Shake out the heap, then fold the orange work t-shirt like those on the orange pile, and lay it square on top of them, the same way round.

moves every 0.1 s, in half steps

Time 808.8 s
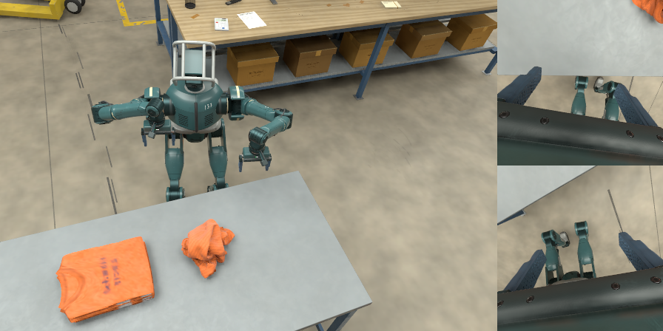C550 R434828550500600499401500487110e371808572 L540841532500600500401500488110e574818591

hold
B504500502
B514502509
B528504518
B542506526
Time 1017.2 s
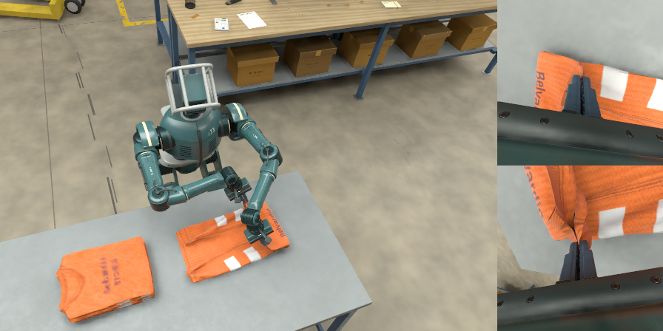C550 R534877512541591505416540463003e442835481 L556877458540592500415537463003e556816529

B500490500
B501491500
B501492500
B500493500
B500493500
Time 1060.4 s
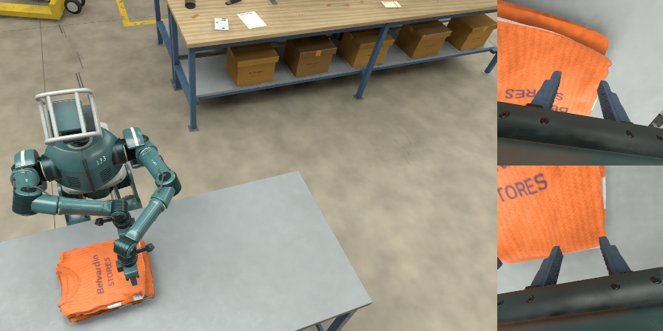C550 R413867452499600500465500594056e341794444 L426867413500600498535498406056e453812484

R522504500
R503500499499500497500
hold
L502502501
hold
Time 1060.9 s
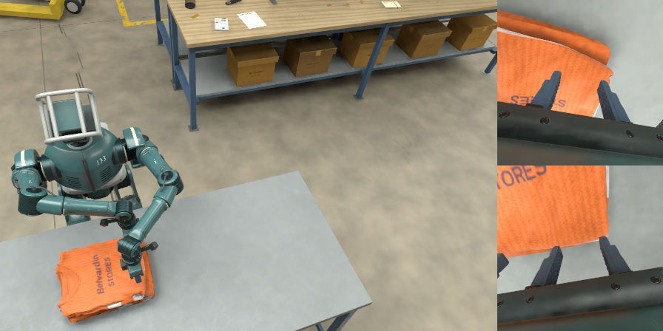C550 R416867452500600500465500594056e343795445 L428867415500600500535500406056e454812485

R500508500 L500508500
R500530500 L500528500
R500550500e509516495 L500548500
R500556500e511518496 L500556500
R500548500e509520495 L499550502
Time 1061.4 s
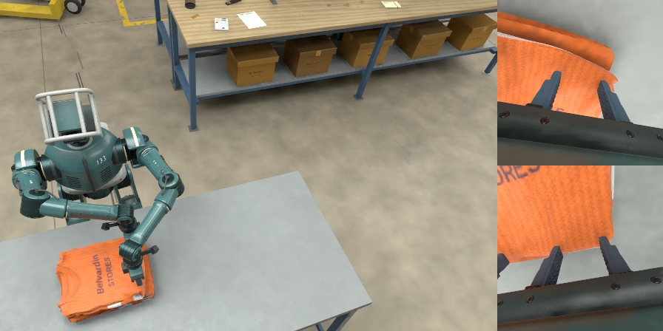C550 R416876452500600500465500594056e345798444 L428875415500600500535500406056e455816484

R498528499e504512497 L500528500
hold
hold
R500500500
R500502500 L500502500
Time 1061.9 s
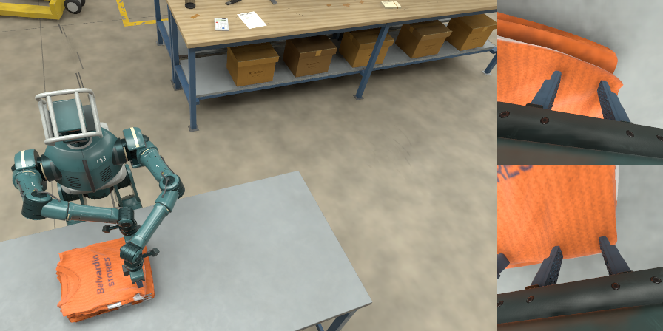C550 R416879452500600500465500594056e345799444 L428879415501600500535500406056e455818484

R500506500 L500506500
R500508500 L500508500
R500510500 L500510500
R500510500 L500510500
R500510500 L500510500
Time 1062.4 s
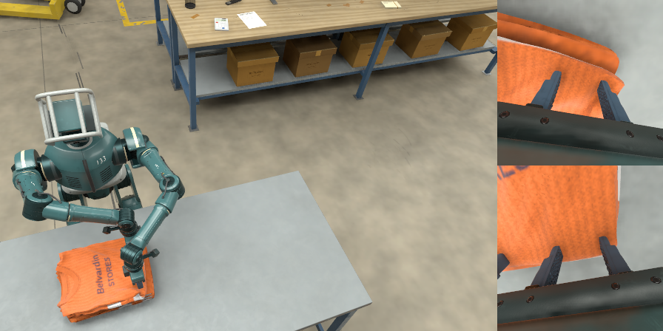C550 R416881452500600500465500594056e346800443 L428881415501600500535500406056e456818484

R500510500 L500510500
R500508500 L500510500
R500508500 L500510500
R500510500 L500510500
R500512500 L500512500
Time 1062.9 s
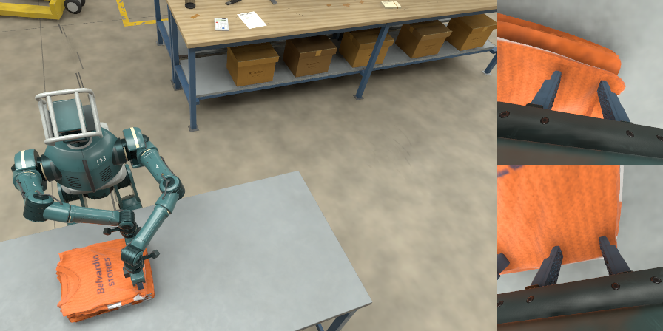C550 R416884452500600500465500594056e346801443 L428883415501600500535500406056e456820484

R500510500 L500512500
R500510500 L500510500
R500510500 L500512500
R500512500 L500514500
R500514500 L499516502
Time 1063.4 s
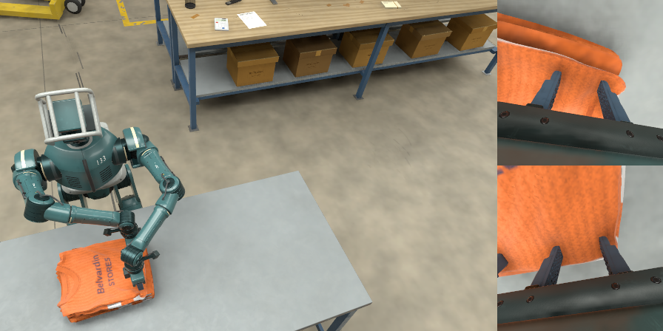C550 R416885452501600500465500594056e346802443 L428885415501600499535499406056e456820483

R501516498 L501520503
R501500498 L501502498502500501500
L500500500
R501504498
hold
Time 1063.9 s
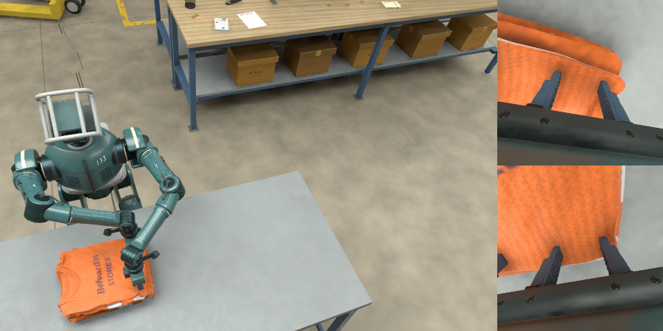C550 R416885452500600500465500594056e346802443 L428884415501600499535499406056e456820484

hold
hold
R500506500 L501508503
R500510500 L501510503
hold
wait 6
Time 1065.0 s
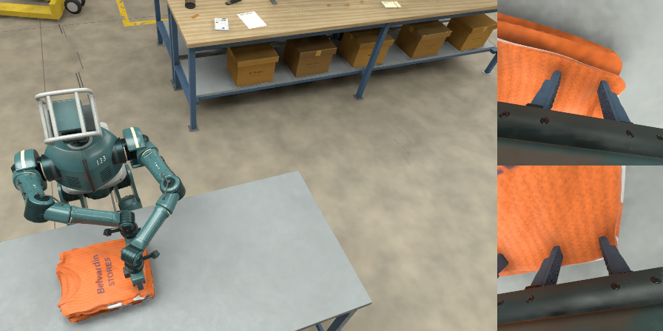C550 R416885452501600500465500594056e346803443 L428885415501600499535498406056e456820484

R501496498 L500496500
R501480498 L500482500
R501454498 L500454500
R500428500 L500426500
R500406500 L500406500
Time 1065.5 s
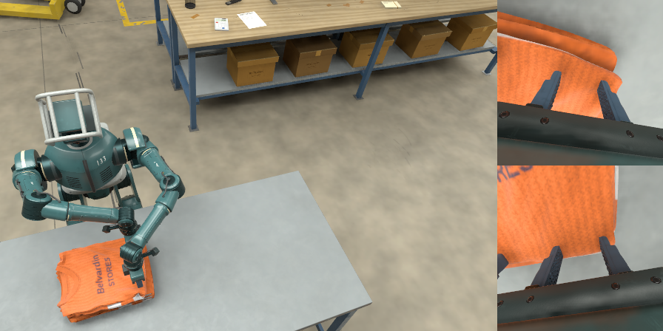C550 R416877452500600500465500594056e345798444 L428876415500600500535499406056e456816484

R500404500 L500406500
R500438500 L500438500
R500478500 L500476500
hold
hold
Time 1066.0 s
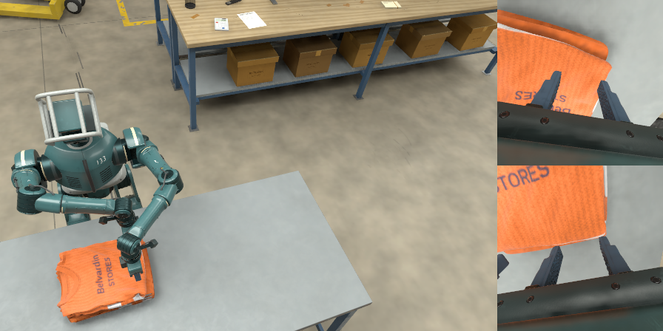C550 R416863452500600500465500594056e342793445 L428863415500600500535500406056e454811485

hold
hold
hold
R502502501 L503504499
hold
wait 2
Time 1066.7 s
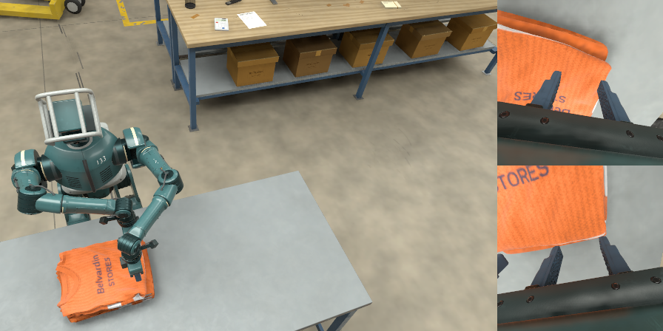C550 R416864452500600500465500594056e342793445 L428863415500600500535500406056e454811485

R478486505500490500540 L516486521500508500540
R454474511500482500540 L535474542500514500540
R444466515500478500540 L543464552500516500540
R443466517502476501540e445472493 L543468552502516501537
R444466515502476501500 L544468551502516501500
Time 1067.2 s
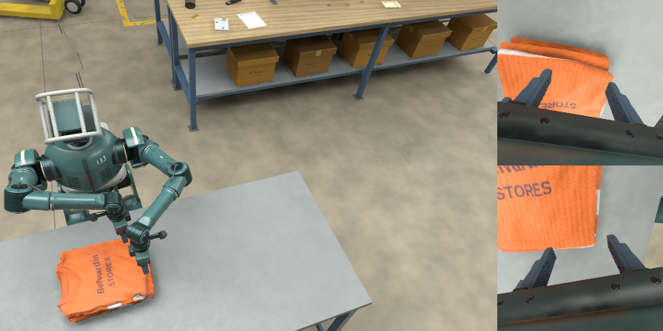C550 R406857455500600500451500587082e332788443 L436857424500600500525500403086e464808494

R444466515500478500500 L544468551502516501500
R444468515500478500500 L544466551500516500500
R444468515502478501500 L543468550500516500500e535486552
R445468513501476503500 L544468551500516500500e531486551
R445468513499476502500 L544468551502516501500
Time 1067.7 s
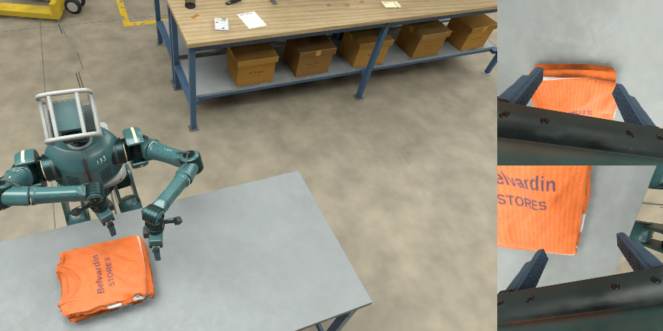C550 R391849458501600500434500575104e318784442 L448848438500600499510499401105e474805507

R444468515500478500500 L543468550502516501500
R444468515502478501500 L543468550503516499500
R444468515502478501500 L544468551501516498500
R446468516501478503500 L544468551500516500500
R446466516499476502500 L544468551500516500500
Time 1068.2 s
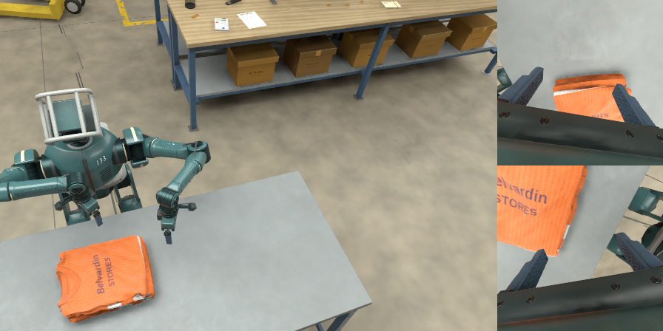C550 R376840462500600500420500560104e303782442 L459840451500600500495500400105e480804520

R449468513500478500500e451496509 L540470546502514501500
R465482508502486501500 L526480528502510501500
hold
L502502501501500498500
L500502500
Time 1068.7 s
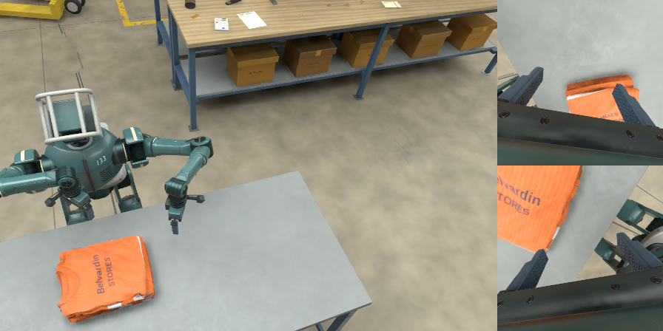C550 R369836464500600500414500551104e296782443 L465836458499600500488500401105e482805526

hold
hold
hold
hold
hold
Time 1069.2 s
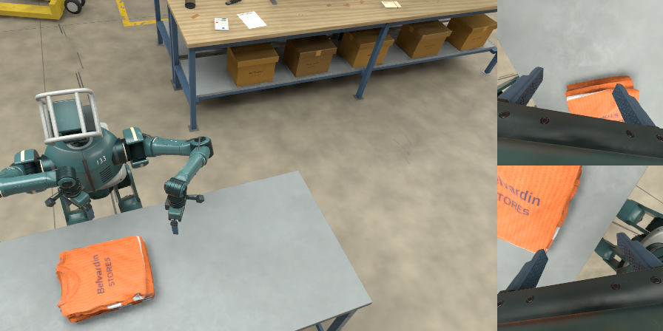C550 R369836464500600500414500551104e297782443 L465836458500600500488501401105e482805526

hold
hold
hold
hold
hold
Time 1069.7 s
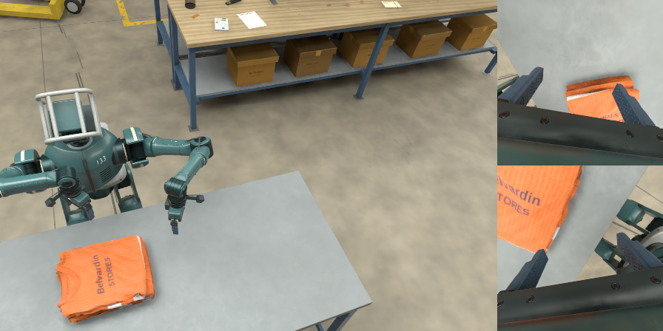C550 R369836464500600500414500551104e297782443 L465836458500600500488501401105e482805526

done
